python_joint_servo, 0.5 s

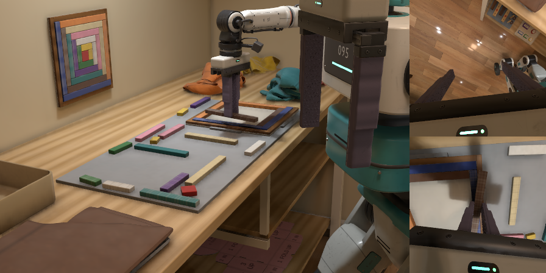R joints 76 105 -72 127 -84 91 -107, 277 -444 64, 0 1 -100, 76 65 1, 20. L joints -5 125 21 89 126 -104 11, 369 450 301, 0 0 -100, 0 -100 0, 128. Torso joints 270. Base. Camera 620 998 507, -17 -93 -33, -98 19 -2
right.servo_j([1.325, 1.825, -1.259, 2.214, -1.466, 1.590, -1.874])
right.gripper.move(0.020)
left.servo_j([-0.079, 2.184, 0.373, 1.546, 2.197, -1.810, 0.197])
left.gripper.move(0.128)
torso.move(0.270)
base.move(0.000, 0.000, 0.000)

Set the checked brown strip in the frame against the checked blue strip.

right.servo_j([1.375, 1.912, -1.355, 2.130, -1.498, 1.562, -2.254])
right.gripper.move(0.011)
left.servo_j([-0.078, 2.179, 0.369, 1.556, 2.192, -1.804, 0.201])
torso.move(0.274)
